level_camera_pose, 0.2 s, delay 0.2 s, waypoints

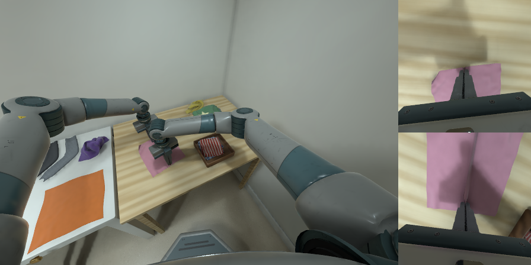R -165 647 383, 0 100 0, 78 0 62, 2. L -293 647 545, 0 100 0, 78 0 62, 2. Base. Camera 660, 0 73 68, 100 0 0
R459662346500600500578500562002 L427662386500600500578500562002 B500500500

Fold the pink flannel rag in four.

R459661346500600500579500561004 L427661386500600500578500563003
